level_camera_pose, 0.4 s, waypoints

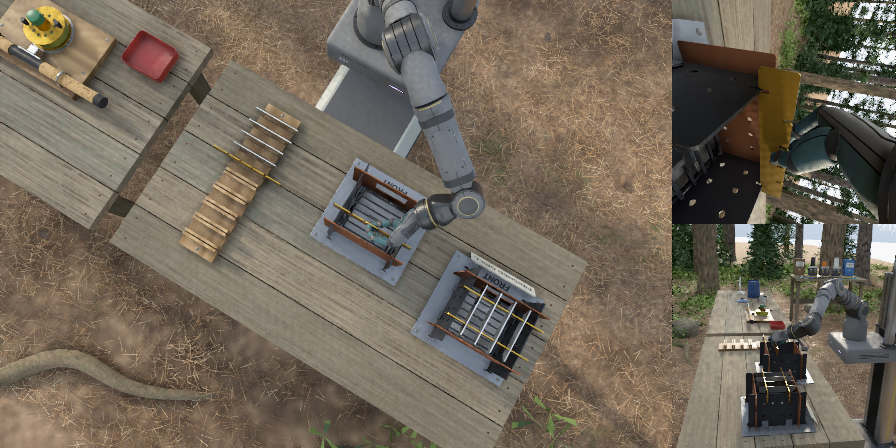R 86 973 135, -71 63 31, -47 -9 -88, 0, tips 12 36 104, 17 44 105, 2 45 104. Base. Camera 1919, 0 99 14, 100 0 0
R522743284429563531453491412000t500500500i500500500m500500500 B500500500

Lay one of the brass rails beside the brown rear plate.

R522746284429563532453491412000t505532481i499477486m502490494
